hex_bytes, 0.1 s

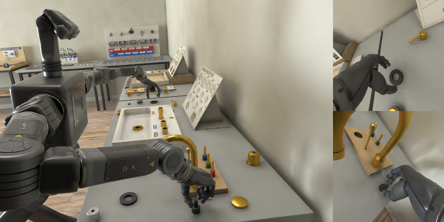R 56 477 567, 1 100 1, 81 -1 58, 23, tips 15 28 125, 23 67 125, 6 66 125, -10 40 66, -22 39 59. L -126 468 1690, 1 100 0, -88 1 -47, 65, tips 15 -7 125, 24 -86 126, 6 -86 126, -10 -40 66, -21 -39 60. Base. Camera 519, -2 33 94, 100 6 0

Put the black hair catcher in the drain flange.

800800800800800800D678008198008007ED8008007E9800800800800800800800800800800800800800540800800800800800800800800800800800800800800800800800800
